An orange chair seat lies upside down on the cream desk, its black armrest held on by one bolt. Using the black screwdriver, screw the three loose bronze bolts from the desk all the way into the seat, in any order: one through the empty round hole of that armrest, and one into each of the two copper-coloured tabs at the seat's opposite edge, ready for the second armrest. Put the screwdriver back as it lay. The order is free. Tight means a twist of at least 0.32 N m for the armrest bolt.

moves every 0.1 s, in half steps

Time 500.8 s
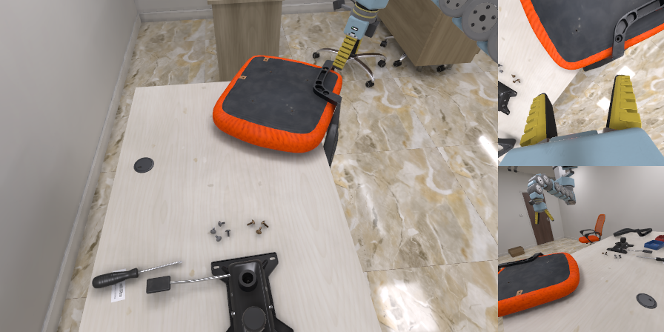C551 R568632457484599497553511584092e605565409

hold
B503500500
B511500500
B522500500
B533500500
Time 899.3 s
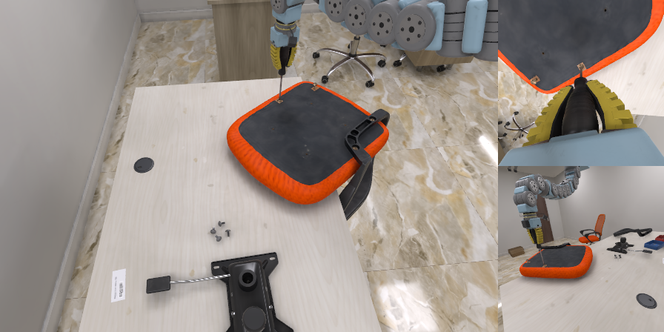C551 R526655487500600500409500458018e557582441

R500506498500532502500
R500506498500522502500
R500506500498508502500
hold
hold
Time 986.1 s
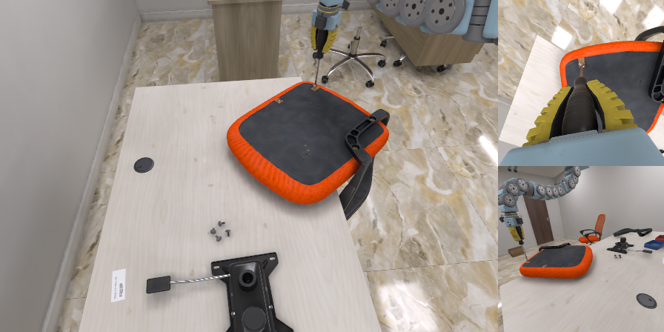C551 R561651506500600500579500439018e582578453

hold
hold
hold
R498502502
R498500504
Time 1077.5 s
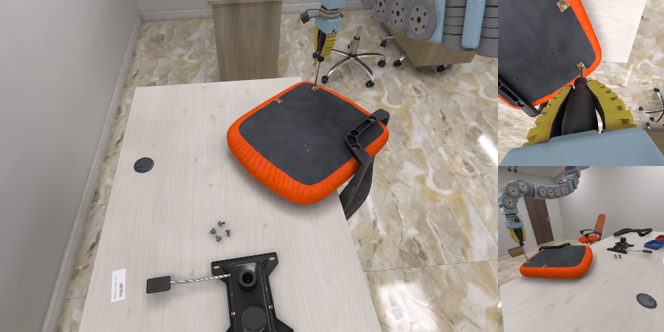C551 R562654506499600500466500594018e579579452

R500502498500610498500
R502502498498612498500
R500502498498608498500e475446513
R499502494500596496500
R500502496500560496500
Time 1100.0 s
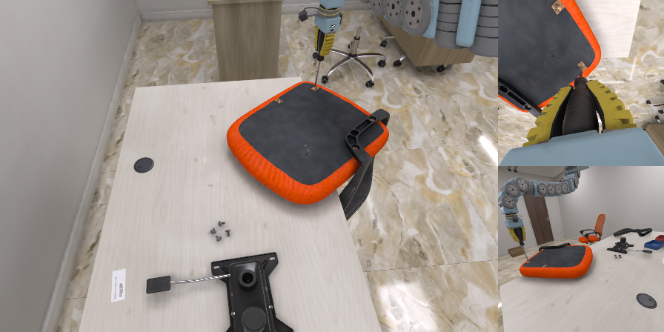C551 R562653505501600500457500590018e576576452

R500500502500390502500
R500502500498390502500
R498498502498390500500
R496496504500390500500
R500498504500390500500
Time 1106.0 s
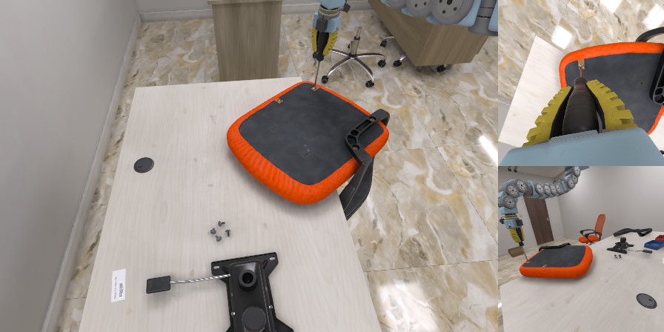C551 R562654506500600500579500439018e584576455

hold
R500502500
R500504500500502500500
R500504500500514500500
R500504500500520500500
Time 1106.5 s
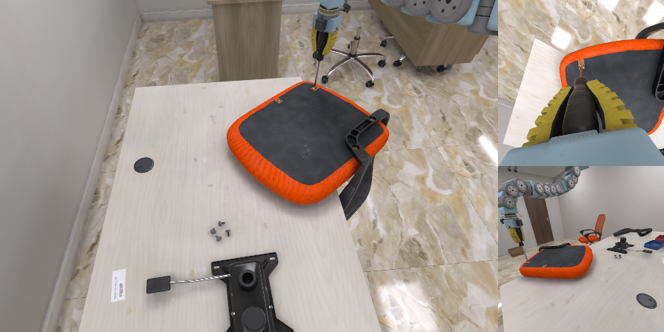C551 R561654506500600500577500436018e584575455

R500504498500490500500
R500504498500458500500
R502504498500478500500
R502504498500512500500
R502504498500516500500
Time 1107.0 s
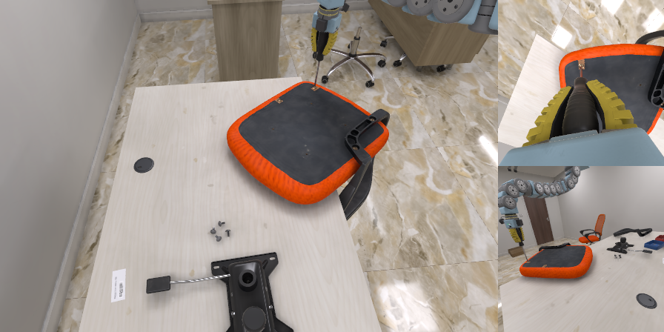C551 R561654506500600500580500441018e584575455

hold
hold
R502500500
R500498500
hold
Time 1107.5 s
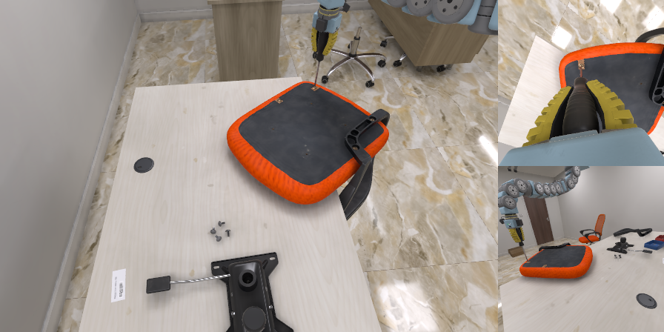C551 R561654506500600500580500440018e584575455

R498498498
hold
R500500500
hold
hold
R500500500
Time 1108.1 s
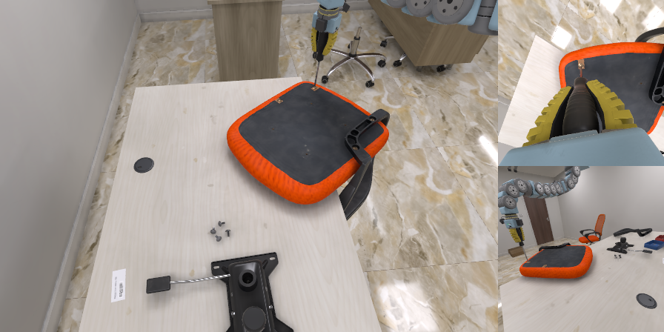C551 R561653506500600500580500440018e584575455

R502500502
R502502502
R502504500500502500500
R500504498500514500500
R500504498500522500500
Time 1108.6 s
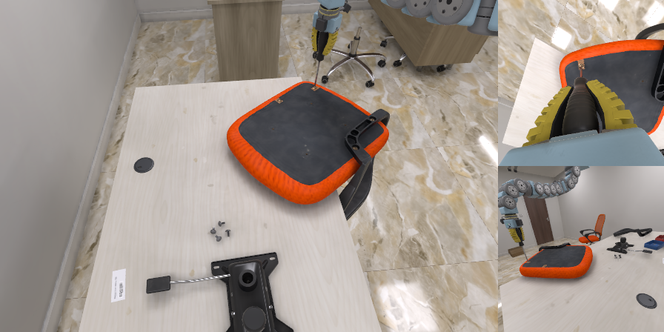C551 R562654506500600500575500434018e584576455

R500504500500490500500
R500504498500458500500
R500504498500478500500
R500502498500512500500
R498498500500516500500
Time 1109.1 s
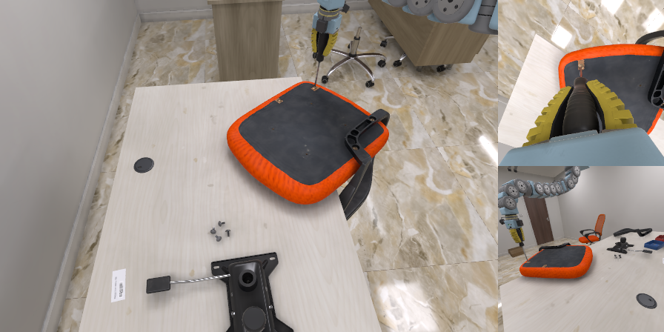C551 R562654506500600500582500442018e584575455

R500498500
hold
hold
R500502500
R500504500500508500500
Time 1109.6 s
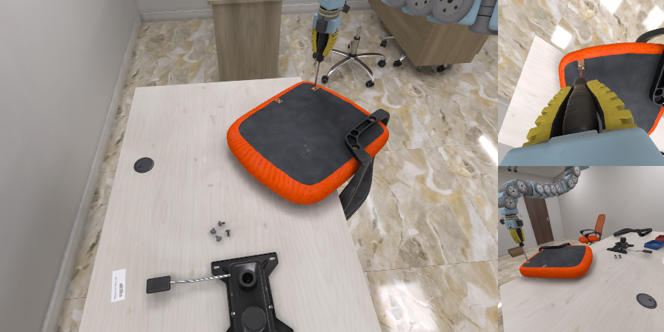C551 R562654506500600500579500439018e584576455

R500504500500550500500
R500504500500592500500
R500504498500608500500
R498504500500606500500
R500504500500582498500
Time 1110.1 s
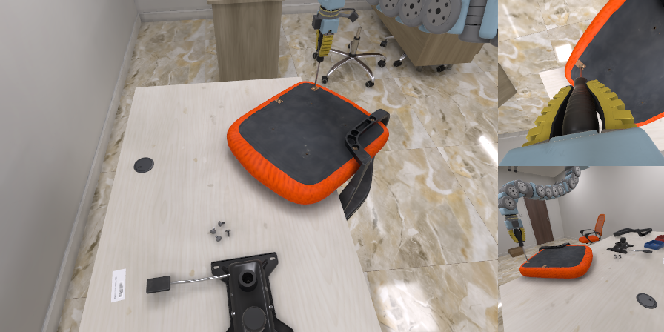C551 R562654506499600500515500401018e582579454

R500502498500554498500
R502502498500540500500
R500502498500536500500
R500502500500538500500
R500502500500538500500
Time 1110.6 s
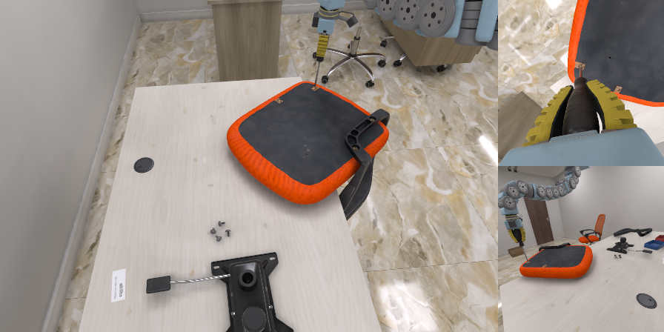C551 R562654506500600500469500405018e581580453

R500502500500536500500
R500502498502536498500
R500502498500536500500
R500502500500536500500
R500502500500536500500
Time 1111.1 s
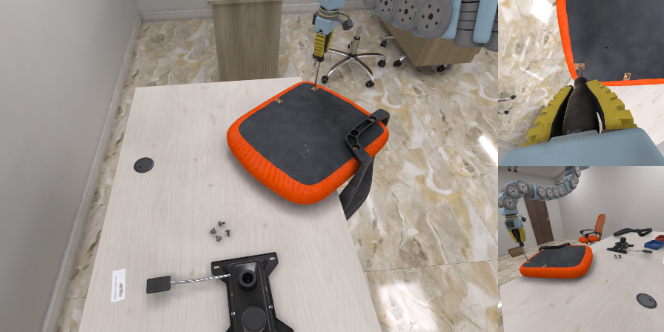C551 R562654506500600500439500421018e581581453

R500502498500538500500
R500502500500552500500
R500502500500580498500
R502502498500600498500
R502502498500606500500
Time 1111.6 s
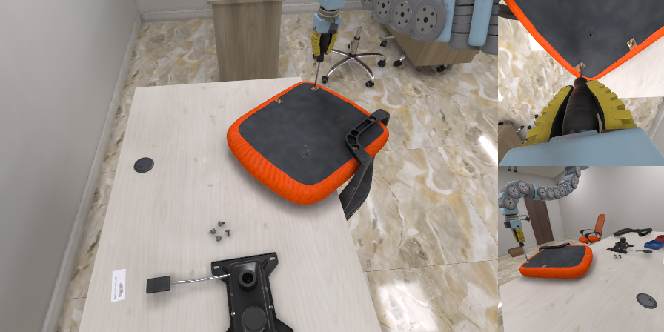C551 R562654506500600500402500480018e580581452

R502504500500600500500
R500502500500572498500
R502502498500548498500
R502502500500538500500
R502502500500536498500
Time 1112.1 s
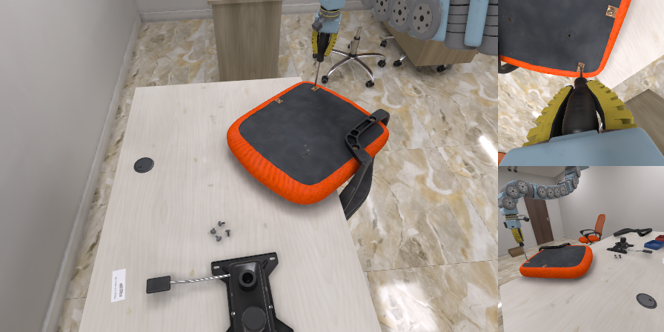C551 R562654506499600500407499537018e579580452

R502502498500536498500
R502502498500542498500
R502504500500570498500
R502504498500598498500
R502502498500606498500e478468503
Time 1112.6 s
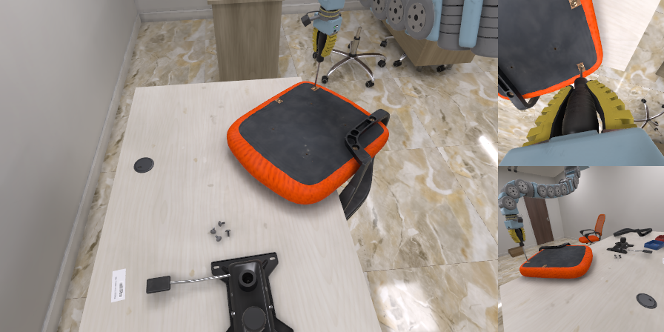C551 R562654506499600500442499581018e578578452

R502502498500604498500
R500502496500580496500
R502502496502552496500
R502502498500538496500
R504502498500536496500
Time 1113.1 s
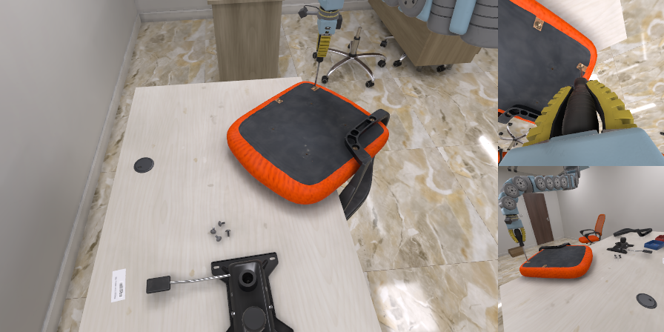C551 R561654506500600501509499600018e573569453

R504502498500536498500
R504502498500536498500
R502502498498548496500
R502504498498574498500
R502504498500582498500
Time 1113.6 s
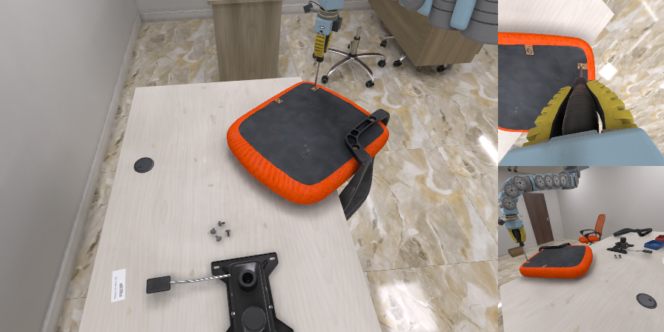C551 R562655506500600500559500581018e573567454

R502502498500550498500
hold
hold
hold
R502498498500488498500
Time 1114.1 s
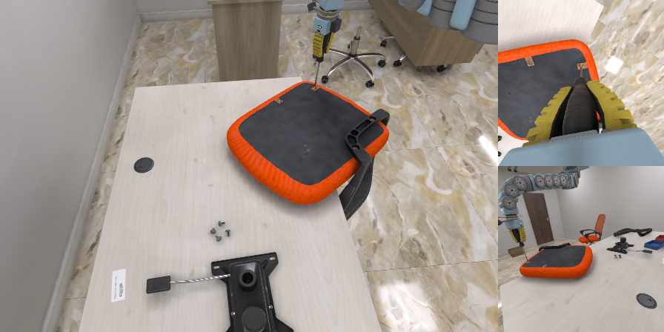C551 R562654506500600501568499573018e573567454

R502494498500476498500
R502492498498482498500
R500492500498486498500
R500496500498454498500
R500498502498416500500
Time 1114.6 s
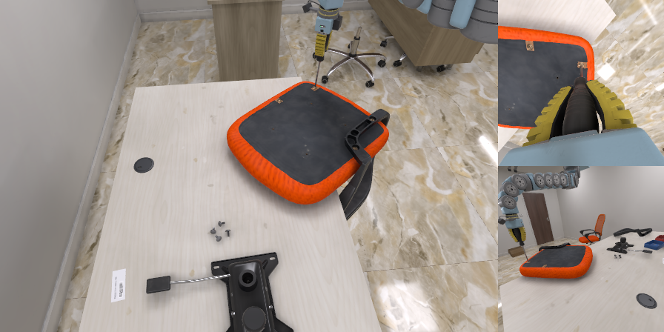C551 R562653505501600500539499592018e572565454

R500498502498398502500
R500498500500396502500
R498498502500394500500
R498496502500390500500e504472518
R500500500498388500500
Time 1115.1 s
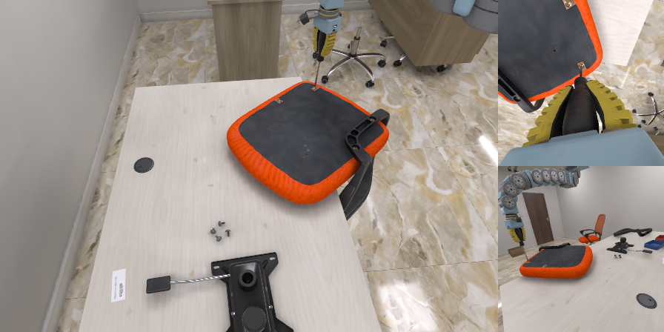C551 R562653506501600500441500581018e573561457

R500496502500390500500
R500500500500390502500
R498496502498390502500
R502500500498390500500
R502500500500390500500
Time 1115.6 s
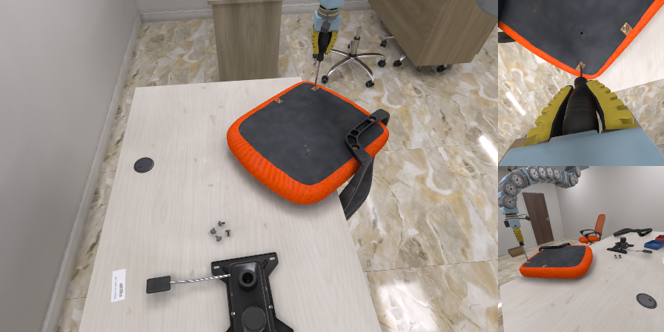C551 R562653506501600500401501487018e576556460

R500498502500390500500
R498500502498390500500
R500502500498388500500
R502502500498388502500
R500496502500390502500
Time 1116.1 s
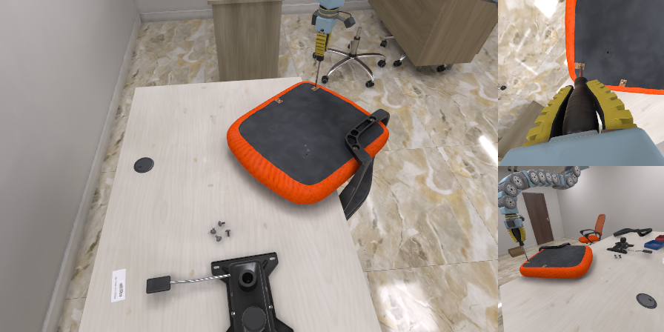C551 R562653506501600500455500411018e581560461

R500498502500390502500
R500502500500392500500
R500504500500394500500
R498500502500394500500
R500500502500394500500
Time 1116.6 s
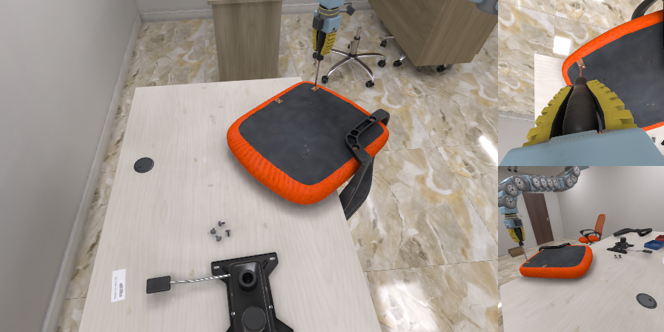C551 R561653506500600500562500422018e584566459

R502504498500422500500
R502502498500468500500
hold
hold
R498500500
R496500498
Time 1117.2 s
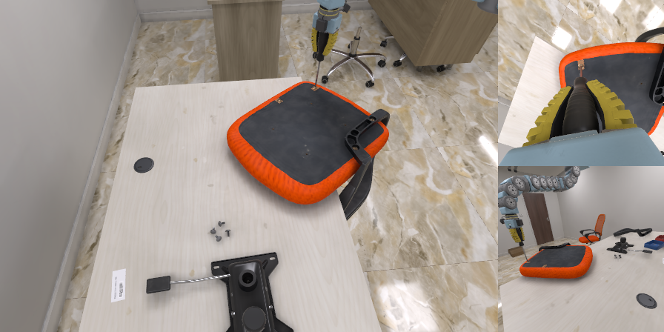C551 R562654506500600500579500439018e585566459

R496500498500498500500
hold
hold
hold
R498500498
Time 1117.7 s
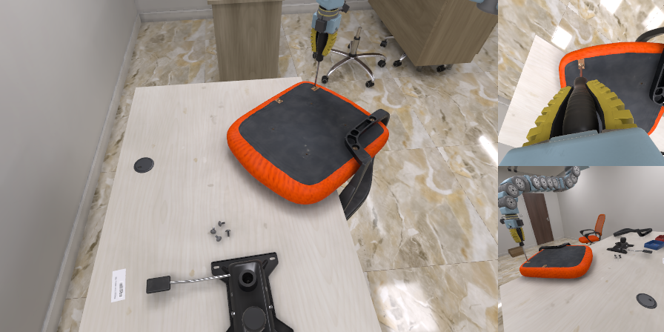C551 R561654506500600500580500440018e584566459

R498502500
R500502500
hold
hold
hold
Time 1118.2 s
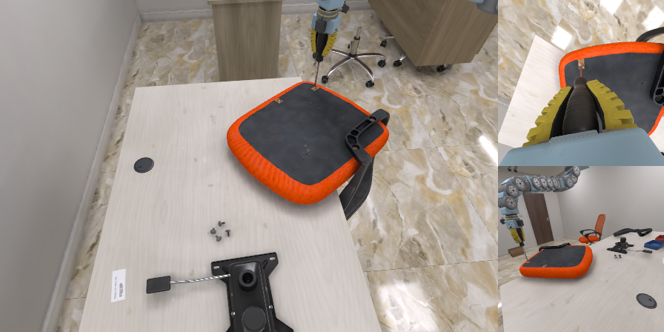C551 R561654506500600500580500440018e584566458

R500502500
R500506500498508500500
R500504500500546500500
R500504500500588500500
R502504502500606502500
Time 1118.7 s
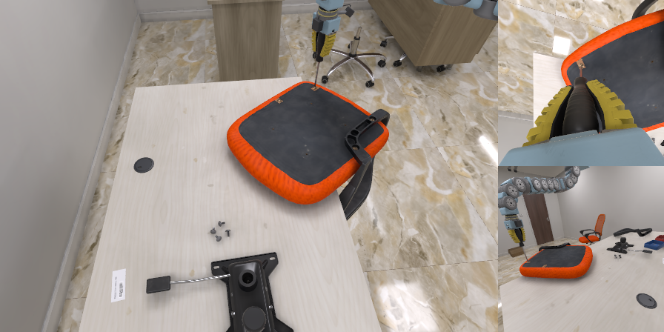C551 R561654506500600500546500411018e584569458

R502504500500610502500
R502504500500612500500
R502504500500614498500
R502504498500612498500
R502504498500610500500
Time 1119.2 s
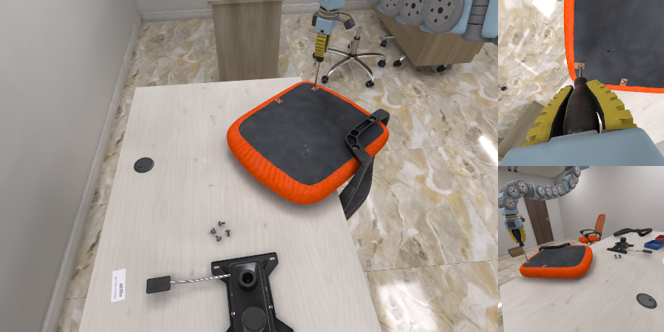C551 R562654506500600500444500417018e582579454

R502504500500610500500
R502504500500610498500
R502504498500610498500
R504504498500610500500
R504504498500592500500
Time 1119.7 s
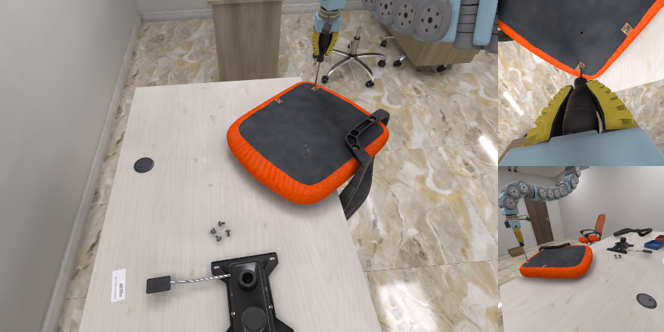C551 R562654506499600501400499505018e581582452

R502504500498564498500
R500504500500544498500
R502504498500538498500
R502504498500538500500
R502504498500538498500
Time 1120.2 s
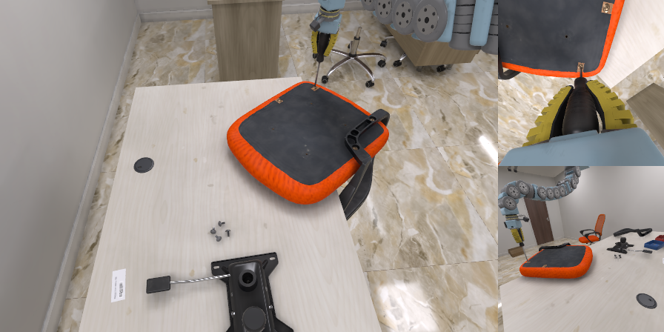C551 R562655506499600500411499545018e581581452

R502504498500546498500
R502504500498574500500
R502504500498598500500
R502504498500608498500
R502504496500610498500
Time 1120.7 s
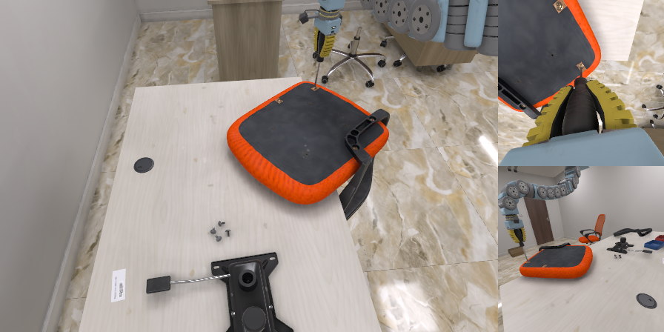C551 R562655506499600500472499596018e579580452

R502504498498612498500
R500504498498612498500
R500502496500608498500e480478500
R502502496500602498500
R502504496498570498500
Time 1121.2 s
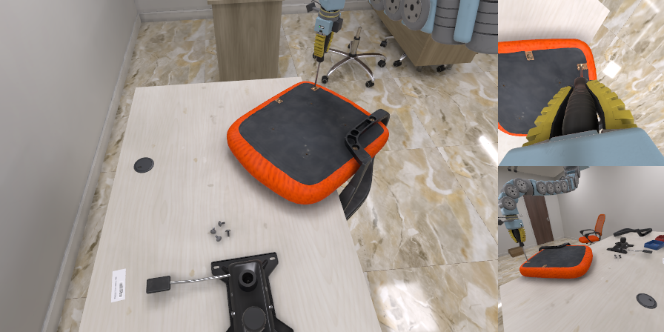C551 R562655506499600500560500580018e576574452

R500502496498528498500
hold
hold
R502498496498486498500
R502494496498476498500
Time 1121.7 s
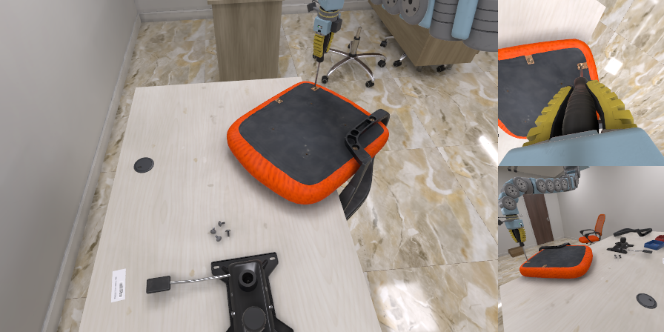C551 R562654505500600500565500576018e574572452

R502494498500482500500
R502494500498486500500
R500496500498452500500
R498496502500410498500
R498498500500392500500
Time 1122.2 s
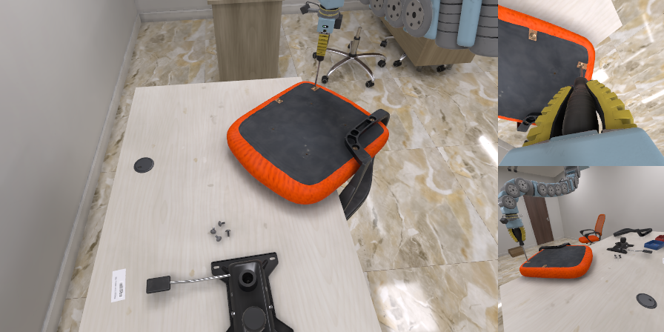C551 R562653505501600500529500596018e576576451

R500502500498390500500
R500500502500390500500
R498498502500390502500
R500500500498390502500
R500498504500388500500
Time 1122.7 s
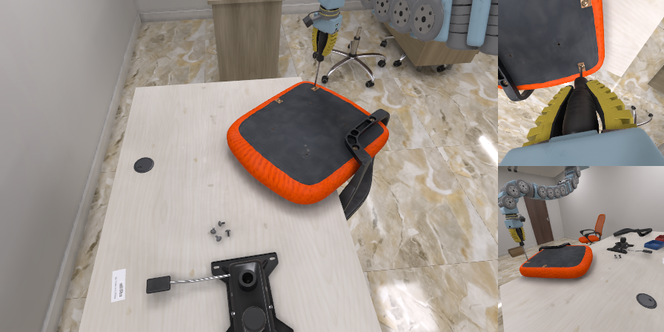C551 R562654506500600500423500563018e579580452

R498498502500390500500
R498500500500390500500
R498498502500390500500
R498500500500388500500
R500498502500390500500
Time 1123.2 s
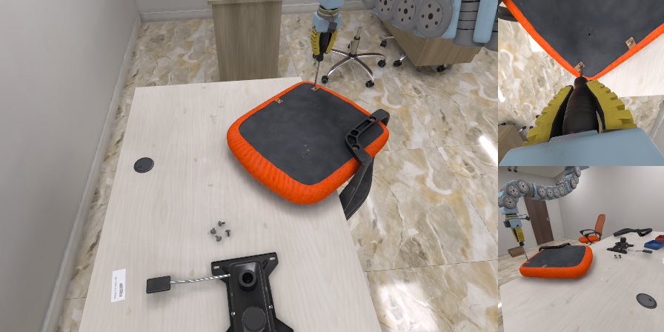C551 R561654506500600500404500472018e580580453

R500498500500390500500
R500498500500390500500
R498500500500390500500
R500500502500390500500
R500500500500388500500
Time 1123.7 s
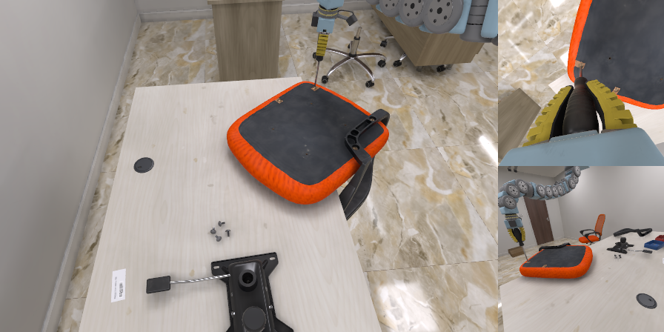C551 R561653506500600500489500401018e582579453

R500500498498388500500e511478511
R500502500498390500500e514462519
R500500502500394502500
R502498498500400500500
R500500498500434500500
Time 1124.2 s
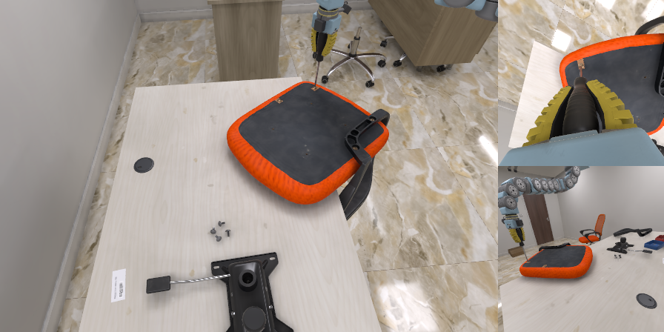C551 R561654506501600500577500436018e585569457

hold
R500500500500496502500
hold
R500500500500500500500
R498500500
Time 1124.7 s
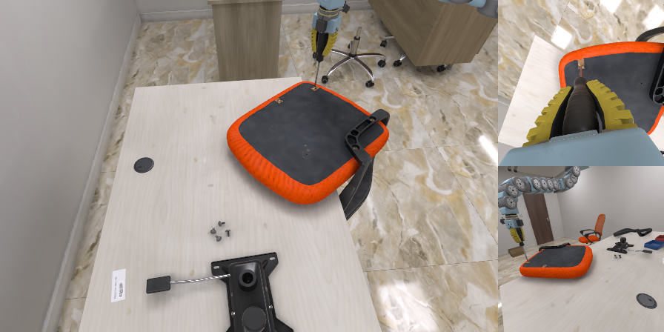C551 R561654506500600500580500440018e585568458

hold
R500500502
R500502502
hold
hold
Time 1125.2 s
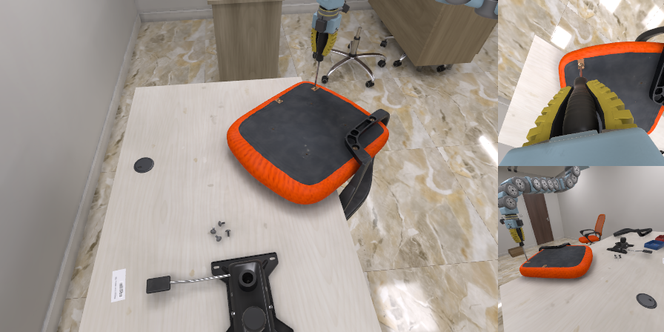C551 R561654506500600500580500440018e585568458

hold
R500500502
hold
R500502502
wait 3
R500500502
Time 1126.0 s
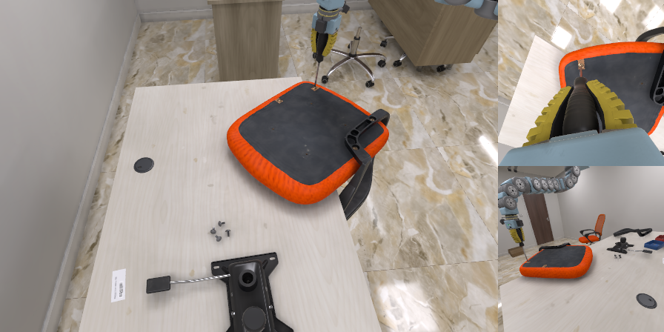C551 R561654506500600500580500439018e585569458

hold
hold
R500502500
R500504502500524500500
R500502502500568500500
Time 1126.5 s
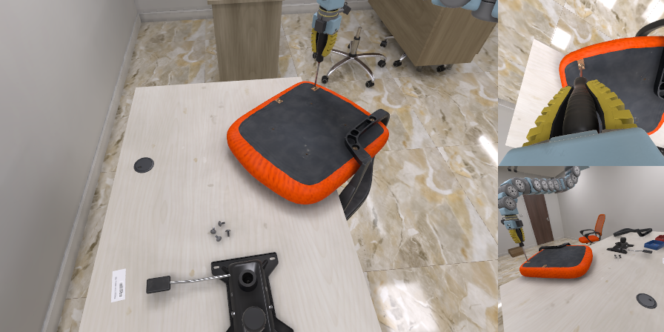C551 R561655506500600499570500428018e584570458

R500504500502600500500
R502504500502612500500
R502504500502614500500
R502504500500612498500
R502504498500610498500
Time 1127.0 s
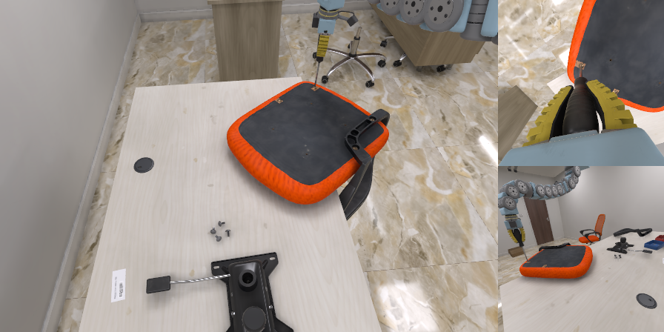C551 R562655506499600500472500404018e582578454

R502504498500610498500
R502504496500608498500
R504504496500608500500
R504504496500608500500
R502504498498608500500
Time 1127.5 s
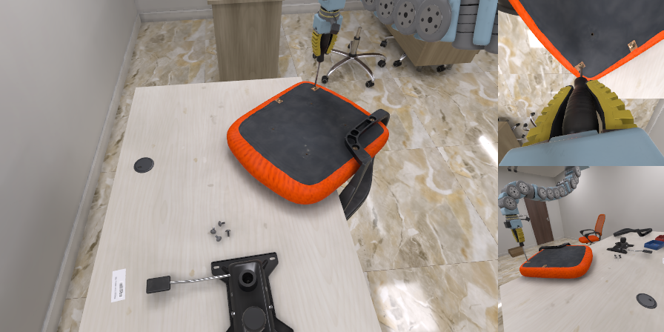C551 R562655506500600500403500476018e581581452

R500504498498610500500
R502504496500610500500
R500504496500608498500
R500504498498608500500
R502504496500608500500
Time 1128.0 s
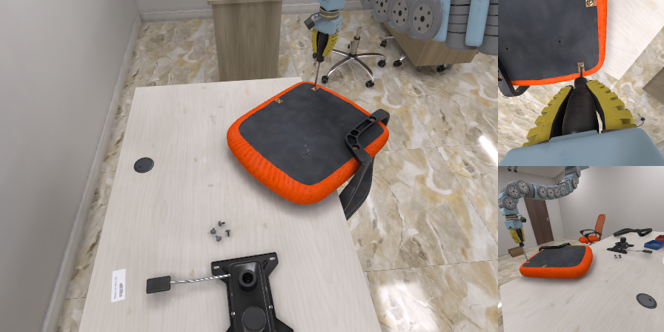C551 R562655506499600500431499572018e579580452

R500504496500610500500
R500504496500612498500e478476501
R500504498498610500500
R500502498500606500500
R500502496500586498500
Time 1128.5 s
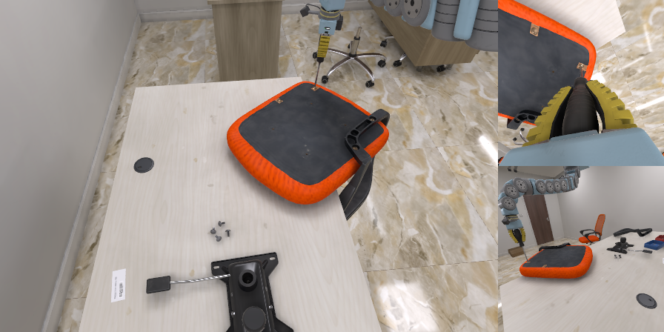C551 R562655506499600500526500597018e575573453

R498502496500556498500
R500502498500540498500
R502502498500536500500
R502502498498534500500
R502502498498534500500
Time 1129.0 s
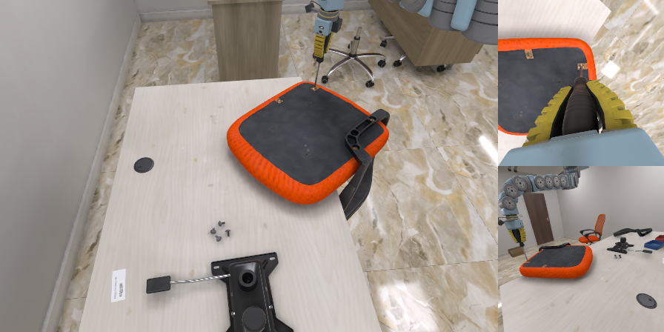C551 R562655506500600500561500579018e573568454

R502502498500532500500
R500502498500518498500
hold
R502502500498500500500
hold
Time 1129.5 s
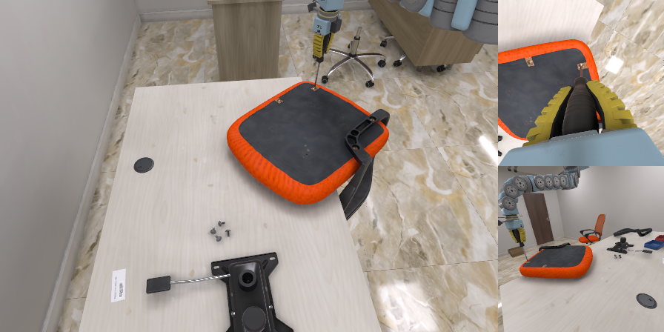C551 R562655506500600500569500572018e573568454

R502502498
hold
R502502498500498500500
R502498498500486500500
R500494498500476500500
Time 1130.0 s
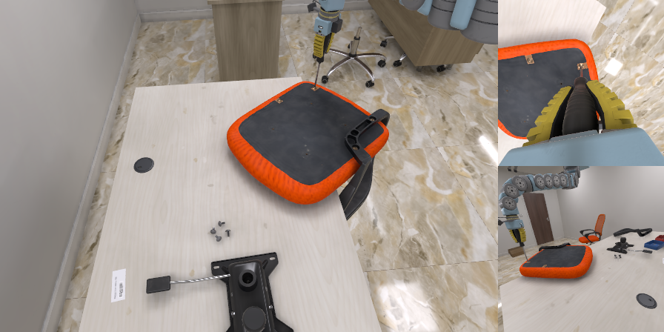C551 R562655505499600501564500577018e573567454

R500492500498484498500
R500492500498484498500
R502498500500450500500
R498498500500412500500e498498500
R500500500500398500500
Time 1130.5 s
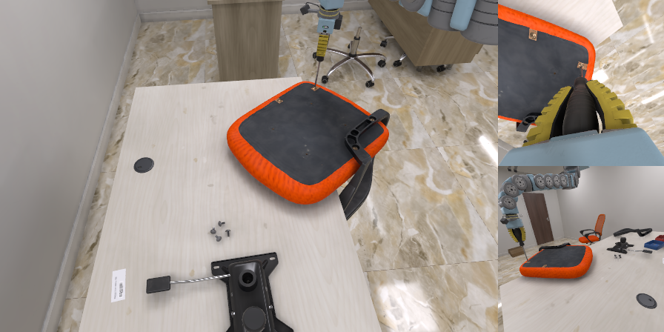C551 R562654505500600500518500598018e573567454

R500500500500396500500
R498500500500394500500e505528493
R498498502500390500500
R498498502500390500500
R498500502500390500500
